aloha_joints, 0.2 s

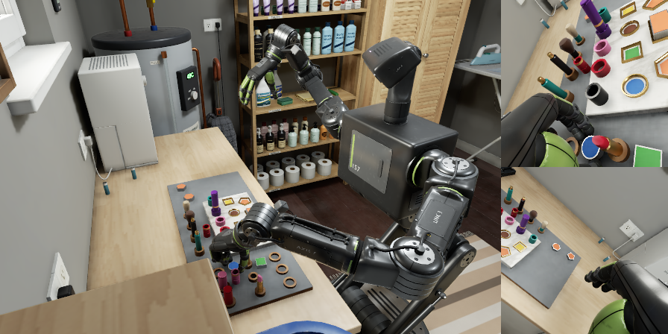R joints 53 108 4 120 114 -97 29, 289 -381 294, 0 -1 -100, 100 0 0, 96, tips 15 -12 123, 21 106 124, 4 106 125, -13 107 122, -28 104 102. L joints 86 31 -80 81 95 -61 -18, 583 56 33, 0 0 -100, -42 91 0, 31, tips 15 -23 124, 24 -69 126, 6 -70 125, -10 -40 66, -21 -39 59. Torso joints 343. Camera 786 659 674, -34 -80 -49, -91 41 -3
[1.495, 0.543, -1.395, 1.418, 1.650, -1.058, -0.311, 0.32, 0.015, -0.023, 0.124, 0.024, -0.069, 0.126, 0.006, -0.070, 0.125, -0.010, -0.040, 0.066, -0.021, -0.039, 0.059, 0.917, 1.882, 0.065, 2.094, 1.991, -1.691, 0.510, 1.00, 0.015, -0.012, 0.123, 0.021, 0.106, 0.124, 0.004, 0.106, 0.125, -0.013, 0.107, 0.122, -0.028, 0.104, 0.102, 0.343]

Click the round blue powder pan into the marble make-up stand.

[1.485, 0.542, -1.396, 1.418, 1.645, -1.052, -0.313, 0.24, 0.015, -0.027, 0.124, 0.024, -0.062, 0.126, 0.006, -0.065, 0.125, -0.010, -0.040, 0.066, -0.021, -0.039, 0.059, 0.919, 1.881, 0.063, 2.093, 1.992, -1.693, 0.511, 1.00, 0.015, -0.012, 0.123, 0.021, 0.106, 0.124, 0.004, 0.106, 0.125, -0.013, 0.107, 0.122, -0.028, 0.104, 0.102, 0.343]
